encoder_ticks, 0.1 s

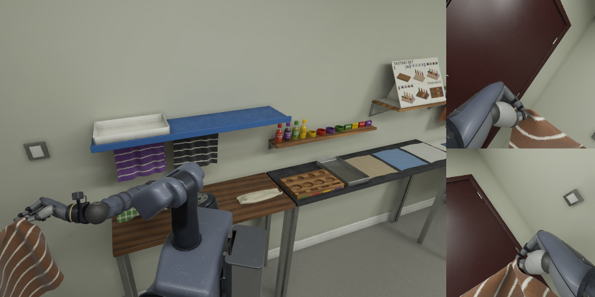R joints 74 32 -65 120 1 -67 140, 597 -1 1238, 61 78 -14, 78 -55 30, 0, tips 14 41 125, 16 54 126, 6 45 63, -10 43 56, -22 42 51. L joints 60 69 -49 126 12 -41 140, 590 213 1230, 65 -74 -15, -74 -60 -30, 0, tips 15 -40 125, 17 -51 126, 6 -45 63, -11 -43 56, -22 -42 51. Torso joints 683. Base. Camera -163 504 1816, 19 -87 -45, -98 -21 -1
2892,2418,1308,3415,2057,1284,3642,0,14,41,125,16,54,126,6,45,63,-10,43,56,-22,42,51,2727,2829,1491,3482,2186,1580,3642,0,15,-40,125,17,-51,126,6,-45,63,-11,-43,56,-22,-42,51,683,0,0,2048

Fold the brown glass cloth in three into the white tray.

2892,2414,1308,3415,2053,1275,3642,0,16,52,122,18,42,122,7,45,63,-10,43,56,-21,41,51,2728,2829,1492,3483,2186,1578,3642,0,16,-51,122,18,-41,122,6,-45,63,-11,-43,56,-21,-42,51,683,-8,0,1968
